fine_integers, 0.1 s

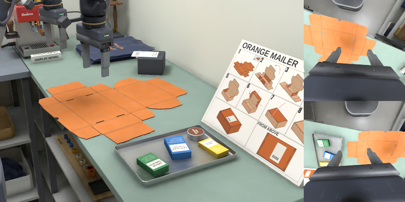R 460 -143 240, -1 3 -100, -7 100 3, 79. L 504 196 229, 0 -4 -100, -9 99 -4, 83. Base. Camera -84 -1090 625, 56 72 -41, 78 -62 0
45975,-14282,24046,1138,-31310,-508,7899,50436,19588,22902,-1478,31367,-558,8331,0,0,0

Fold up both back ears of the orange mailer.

50619,-15831,21466,1688,-31308,-803,4999,50381,16825,18820,-2160,31305,-944,5031,-6,0,0
